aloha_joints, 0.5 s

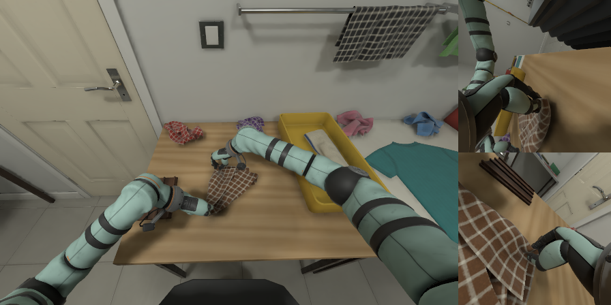R joints 68 23 -60 67 95 -62 -11, 551 36 16, 0 0 -100, 28 96 0, 0, tips 13 39 101, 17 48 105, 4 45 103. L joints 20 34 -26 126 91 -85 -33, 361 69 50, 30 -23 -92, 23 96 -16, 0, tips 15 -40 103, 19 -45 106, 4 -34 103. Torso joints 235. Base. Head 0 40. Camera 148 1 557, 67 0 -74, 0 -100 0
[0.347, 0.598, -0.452, 2.198, 1.580, -1.481, -0.581, 0.00, 0.015, -0.040, 0.103, 0.019, -0.045, 0.106, 0.004, -0.034, 0.103, 1.185, 0.398, -1.041, 1.166, 1.654, -1.075, -0.185, 0.00, 0.013, 0.039, 0.101, 0.017, 0.048, 0.105, 0.004, 0.045, 0.103, 0.235, 0.000, 0.000, 0.000, -0.001, 0.701]

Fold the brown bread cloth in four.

[0.347, 0.598, -0.452, 2.198, 1.579, -1.480, -0.580, 0.00, 0.017, -0.068, 0.085, 0.015, -0.018, 0.092, 0.005, -0.027, 0.098, 1.190, 0.403, -1.040, 1.175, 1.658, -1.082, -0.176, 0.00, 0.017, 0.062, 0.088, 0.016, 0.026, 0.094, 0.004, 0.037, 0.100, 0.235, 0.000, 0.000, 0.000, -0.001, 0.702]
